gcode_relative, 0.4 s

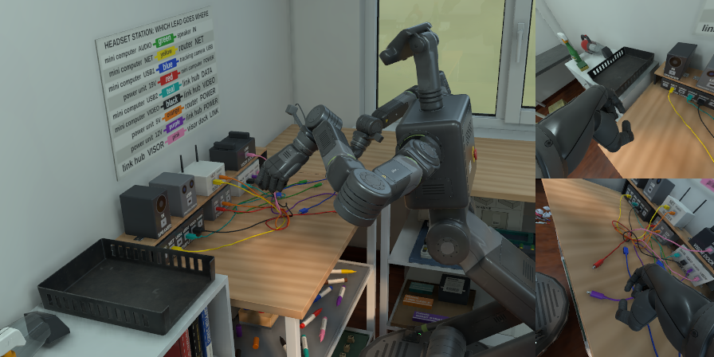R 342 -219 46, -11 13 -99, 77 64 0, 7, tips 18 31 107, 18 63 108, 6 43 74, -10 40 66, -21 39 59. L 400 335 268, 35 -22 -91, -53 -85 0, 7, tips 17 -31 107, 18 -62 108, 6 -43 74, -10 -40 66, -22 -39 60. Base. Camera -173 1712 907, 36 -85 -38, -93 -37 -6

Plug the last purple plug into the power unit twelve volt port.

T1 G91 G1 X-6.3 Y8.0 Z-0.1 A-0.1 B-0.4 C4.4 S6.9
